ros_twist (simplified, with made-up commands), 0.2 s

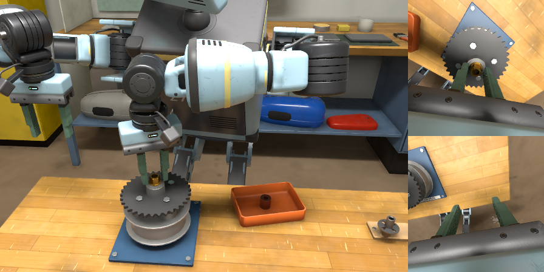R 473 -236 993, 0 0 -100, 16 -99 0, 62. L 497 -1 931, -1 0 -100, 54 -84 0, 30. Base. Camera 1024 226 1344, -85 -20 -49, -23 97 0

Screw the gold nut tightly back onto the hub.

right_twist: {linear: {x: 0.000, y: 0.000, z: 0.000}, angular: {x: 0.00, y: 0.00, z: 0.00}}
right_gripper: {position: 0.062}
left_twist: {linear: {x: -0.004, y: 0.000, z: 0.000}, angular: {x: 0.04, y: 0.00, z: 1.87}}
left_gripper: {position: 0.030}
cmd_vel: {linear: {x: 0.000, y: 0.000}, angular: {z: 0.00}}
